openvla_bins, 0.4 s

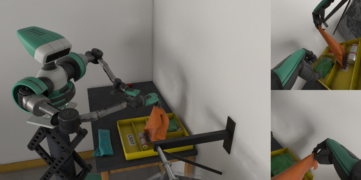R 128 91 1512, 50 55 67, 66 -74 12, 0, tips 16 50 122, 24 58 126, 4 43 123, -13 47 122, -28 49 109. L 33 105 1736, 47 86 18, -74 26 62, 41, tips 15 -19 124, 21 -75 125, 4 -74 125, -13 -75 122, -27 -77 109. Base. Camera 1069, -3 -88 -47

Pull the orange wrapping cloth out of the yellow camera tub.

116 98 117 128 132 130 0 128 126 129 128 130 128 128 129 129 128 128 128 128 128 128 128 128 128 128 128 128 106 128 128 128 128 128 128 128 128 128 128 128 128 128 128 128 128 128 128
